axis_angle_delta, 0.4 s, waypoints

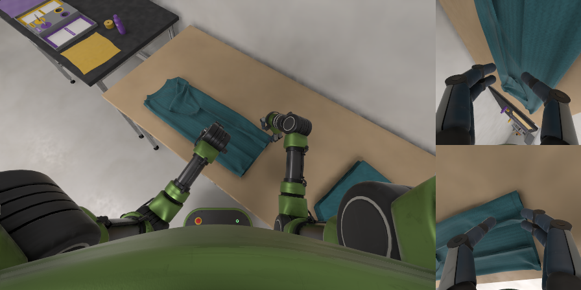R 509 -232 83, 14 -1 -99, -82 -57 -11, 42, tips 0 -30 146, 12 29 146, -12 29 146. L 498 21 115, 73 -12 -68, -48 61 -63, 42, tips 0 30 145, 12 -29 146, -12 -29 147. Base. Head 0 66. Camera 92 -1 880, 40 0 -91, 0 -100 0

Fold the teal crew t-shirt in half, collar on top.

right position: -0.1 0.0 -0.5; rotation: -0.09 0.54 0.84 5.5; gripper: 4.2; thumb: 0.0 0.0 -0.1; index: 0.0 0.0 0.0; middle: 0.0 0.1 0.0
left position: -3.5 -6.0 -2.0; rotation: 0.40 0.26 -0.88 30.2; gripper: 4.2; thumb: 0.0 0.0 0.0; index: 0.0 0.0 0.0; middle: 0.0 0.0 0.0
base: 0.0 0.0 0.0
